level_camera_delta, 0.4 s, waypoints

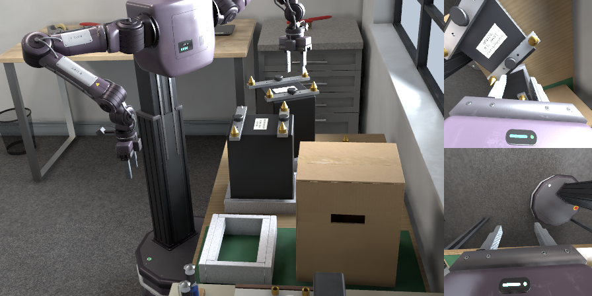R -372 900 1653, 1 100 0, 9 0 100, 70. L 227 678 1946, -1 99 -11, 82 -6 -58, 50. Base. Camera 1790, -3 45 89, 100 7 0

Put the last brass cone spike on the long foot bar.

R500500500 L624544562495448500500
